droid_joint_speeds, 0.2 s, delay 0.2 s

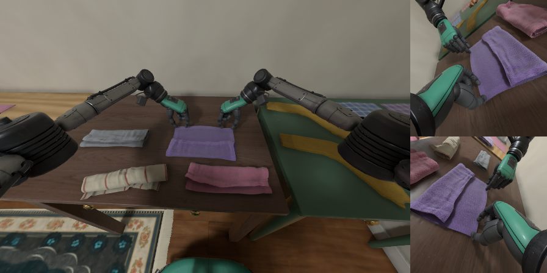R joints 94 20 -82 46 116 -73 -65, 642 -65 795, -9 2 -100, 7 100 1, 18, tips 15 24 125, 15 70 125, 6 43 74, -10 40 66, -21 39 60. L joints 91 28 -76 49 113 -77 -72, 645 140 792, -4 -3 -100, -4 100 -2, 17, tips 15 -25 124, 15 -70 125, 7 -44 74, -10 -40 66, -21 -39 60. Torso joints 153. Base. Head 3 32. Camera 196 4 1192, 69 4 -72, 5 -100 -1

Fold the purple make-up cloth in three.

[0.00, -0.02, 0.00, -0.04, 0.00, 0.00, -0.01, 0.82, 0.000, 0.000, 0.000, 0.000, 0.000, 0.000, 0.000, 0.000, 0.000, 0.000, 0.000, 0.000, 0.000, 0.000, 0.000, 0.00, -0.02, 0.00, -0.05, 0.00, -0.01, -0.03, 0.81, -0.003, 0.005, 0.000, 0.000, 0.000, 0.000, 0.000, 0.000, 0.000, 0.000, 0.000, 0.000, 0.000, 0.000, 0.000, 0.000, 0.000, 0.000, 0.00, 0.00, 0.00]
